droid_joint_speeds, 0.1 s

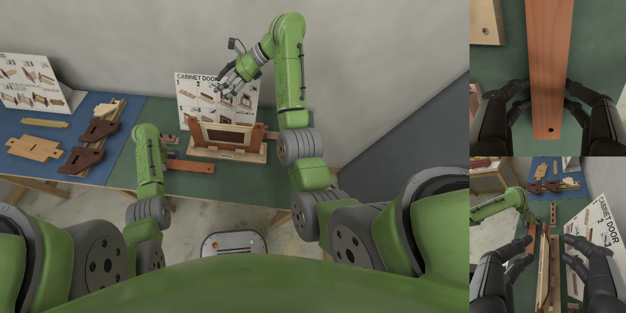R joints -2 24 52 48 105 -142 91, 607 -4 379, 4 72 -70, 98 -15 -10, 46, tips 18 -31 146, 18 31 146, -18 31 146, -18 -31 147. L joints 12 -3 41 54 37 -113 13, 503 291 22, 0 0 -100, -98 20 0, 44, tips 19 29 146, 18 -31 146, -18 -31 146, -18 29 146. Torso joints 790. Base. Head -5 62. Camera 98 -5 817, 47 -4 -88, -8 -100 0

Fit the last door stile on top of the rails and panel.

[-0.14, 0.35, -0.15, -0.51, 0.06, -0.01, 0.28, 0.63, 0.000, 0.000, 0.000, 0.000, 0.000, 0.000, 0.000, 0.000, 0.000, 0.000, 0.000, 0.000, -0.02, -0.28, 0.34, 0.28, 0.21, -0.21, 0.15, 0.77, 0.000, 0.000, 0.000, 0.000, 0.000, 0.000, 0.000, 0.000, 0.000, 0.000, 0.000, 0.000, 0.000, 0.000, 0.000, 0.00, 0.00, 0.00]
